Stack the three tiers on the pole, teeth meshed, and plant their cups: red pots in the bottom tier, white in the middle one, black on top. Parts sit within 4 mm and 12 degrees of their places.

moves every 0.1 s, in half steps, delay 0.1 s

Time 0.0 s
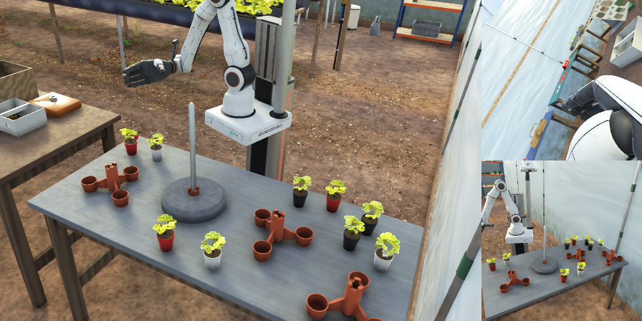C532 R395655670500487401401510498136t521485675i530648677m506649678r482650673l460647646e476579707

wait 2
Ri501500500m501500500r500485502l500497502
Ri503500500m502500500r501441491l502469509
Rm503500500r502416458l509424494
Ri503501500r503429424l511414454
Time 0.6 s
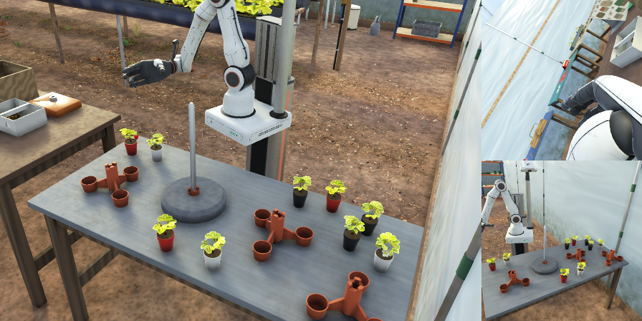C532 R395655670500487401401510498136t521485675i532648677m507649678r483608670l461627654e476579707

Rr501467433l506445432
Rr501494465l502484452
Rl499502479
Rr501501498l501502495
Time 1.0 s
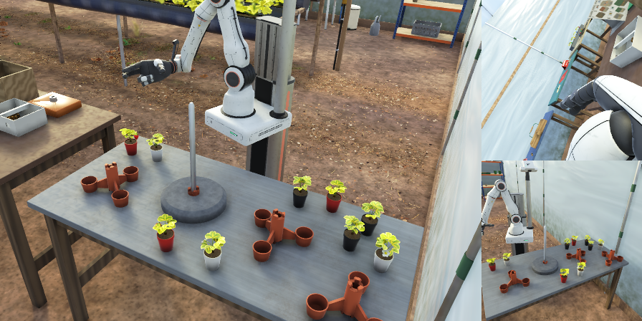C532 R395655670500487401401510499136t521484675i534648677m509649678r485557596l469554590e476579707

Rl501501496 B499503500
Ri500501500l501500497 B496511500
B491522500
R505498498 B487533501
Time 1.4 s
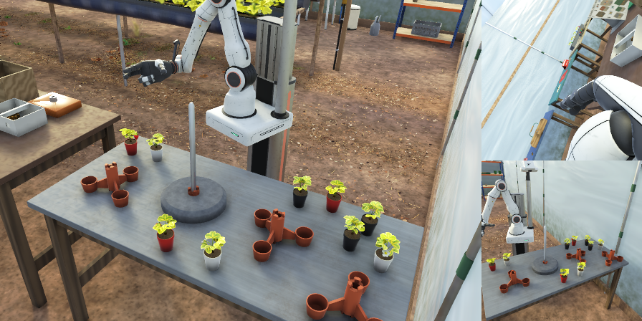C532 R397655669500487401401510498136t521484675i534648677m509649678r486557594l470555585e478579706

B484542501
B481550501
B479555501
B478559501
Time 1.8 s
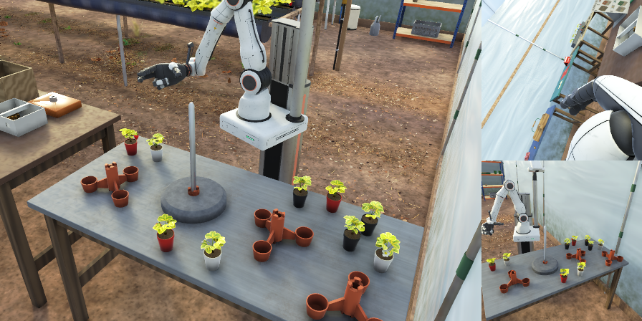C532 R420655659501487401401510498136t521484675i534649677m509649678r486557594l470555585e501579695

B477561501
B477560501
B478557501
B480553501
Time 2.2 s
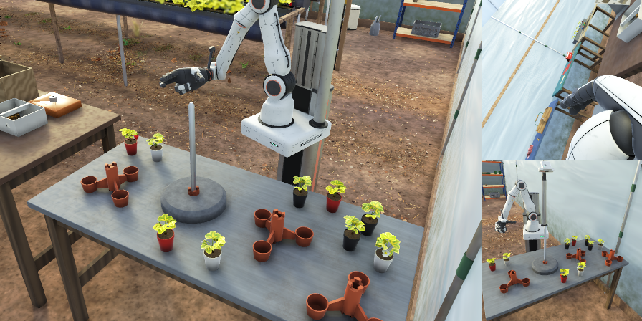C532 R443655648501487401401510498136t521484675i534649677m509649678r486557594l470555585e521579686

B482547501
B485539501
B489529501
B493518500
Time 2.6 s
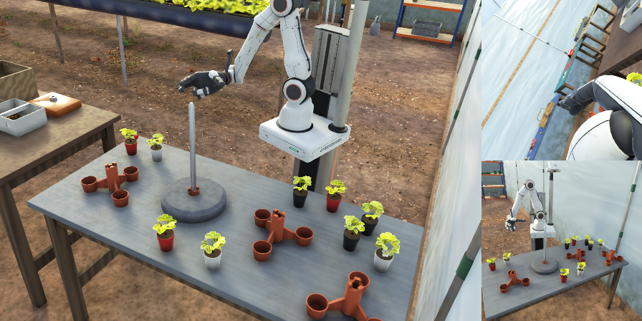C532 R463655638501487401401510498136t521484675i534649677m509649678r486557594l470555585e544579676

B497508500
hold
hold
hold
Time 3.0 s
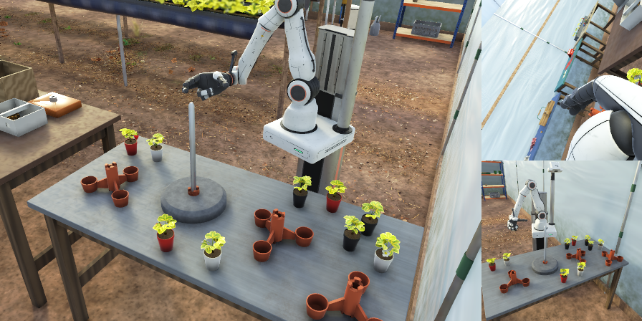C532 R465655638501487401401510498136t521484675i534649677m509649678r486557594l470555585e546579675

hold
hold
R500506500e500506500
R500518500e500518500
R502532499e502532499
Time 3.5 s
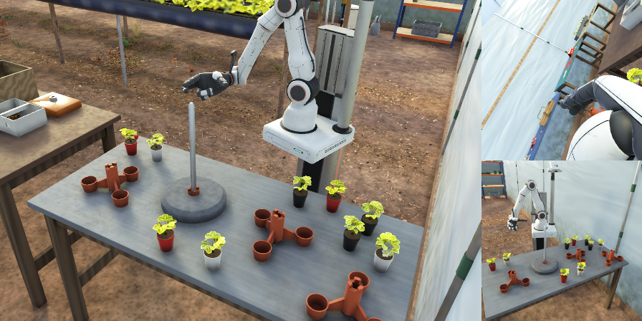C532 R465656638501487401401510498136t521484675i534649677m509649678r486557594l470555585e546579675

R502542499e498542501
R502552499e491546504
R500550500e491546504
R500542500e498542501
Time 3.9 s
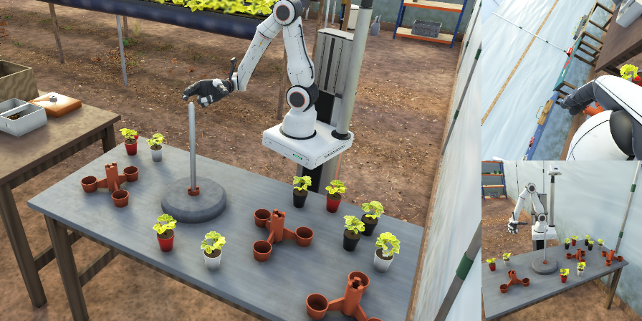C532 R465665638501487401401510498136t521484675i534649677m509649678r486557594l470555585e545588675

R500538500e502540499
R501538497e502538499
R501540497e500540500
R502540499e502540499
